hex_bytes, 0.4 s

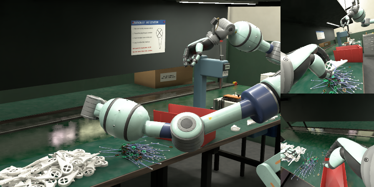R 202 213 1640, -35 77 -54, -75 12 65, 6, tips 15 31 124, 16 60 125, 7 44 74, -10 40 66. L -49 390 1402, 47 76 44, 0 49 -87, 33, tips 15 -20 124, 24 -69 125, 7 -68 125, -10 -42 56. Camera 539, 0 20 98, 100 0 0

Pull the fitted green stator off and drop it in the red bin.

86F8F8919889A967C7FFF8038197E680B7AD7E37F77FF7F78008007F48EC624837AEC9F56EECDB800800800800800800800800800800800800
